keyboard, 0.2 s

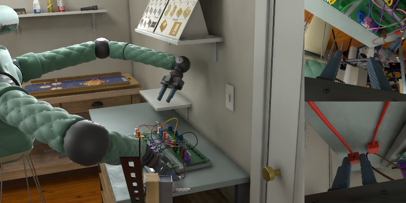R 55 708 1304, 67 71 21, -33 3 94, 19. L 34 469 1659, -49 72 -50, 71 0 -70, 49. Base. Camera 745, -1 28 96, 100 5 0

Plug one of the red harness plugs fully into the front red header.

R> a11 r35 w1 k3 q3 l1 x19
